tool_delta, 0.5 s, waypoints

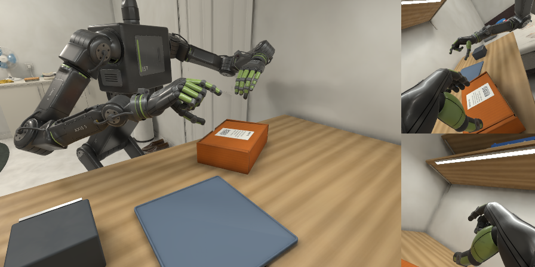R 14 138 513, 89 45 0, 44 -87 -23, 50, tips 15 3 124, 15 91 126, 6 44 75, -10 41 66, -21 39 60. L 149 167 794, -24 92 -30, 44 38 81, 73, tips 15 -2 125, 21 -90 126, 4 -91 125, -13 -91 122, -27 -92 108. Base. Camera 349, -1 38 93, 100 3 0

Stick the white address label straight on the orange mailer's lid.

R496503498500500500501t500500500i500500500m500500500r500500499l500500500 L496527474500500500499t501499500i500500500m500500500r500500500l500500500 B500500500
